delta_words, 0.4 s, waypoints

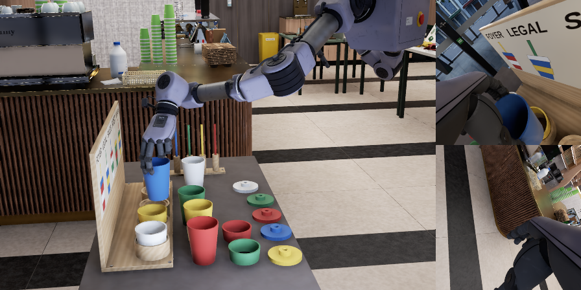R 410 335 2169, 28 95 14, -70 10 71, 96, tips 15 -12 123, 26 105 124, 5 106 125, -16 106 122, -40 102 103. L -182 462 1309, 1 100 1, 32 -1 95, 71, tips 14 -4 124, 24 -89 125, 5 -90 125, -12 -42 56, -28 -40 51. Base. Camera 670, -1 30 95, 100 2 0

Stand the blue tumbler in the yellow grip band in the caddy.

R right 0 L left 13 down 14 near 22 ccw 4 close 14t501489501i499506500m500504500r500500500l500500500 B500500500
